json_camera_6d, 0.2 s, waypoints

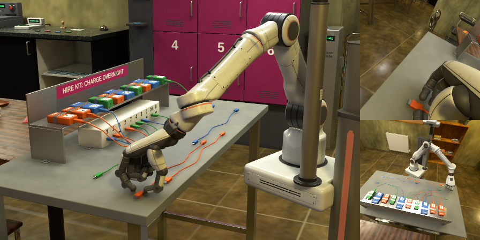R -110 203 1373, -7 99 12, -92 -11 37, 10, tips 24 44 155, 25 89 156, 9 62 106, -14 57 94, -30 55 85. Base. Camera 1401, 0 -96 -28
{"arm": {"position": [-0.110, 0.203, 1.373], "rotation": [-0.383, 0.080, -0.920, -0.921, -0.111, 0.374], "gripper": 0.010, "thumb": [0.024, 0.044, 0.155], "index": [0.025, 0.089, 0.156], "middle": [0.009, 0.062, 0.106], "ring": [-0.014, 0.057, 0.094], "little": [-0.030, 0.055, 0.085]}, "base": [0.000, 0.000, 0.000]}

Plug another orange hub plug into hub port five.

{"arm": {"position": [-0.110, 0.210, 1.376], "rotation": [-0.383, 0.076, -0.921, -0.921, -0.112, 0.373], "gripper": 0.010, "thumb": [0.024, 0.044, 0.155], "index": [0.024, 0.089, 0.156], "middle": [0.009, 0.062, 0.105], "ring": [-0.014, 0.057, 0.093], "little": [-0.030, 0.055, 0.085]}, "base": [0.000, 0.000, 0.000]}
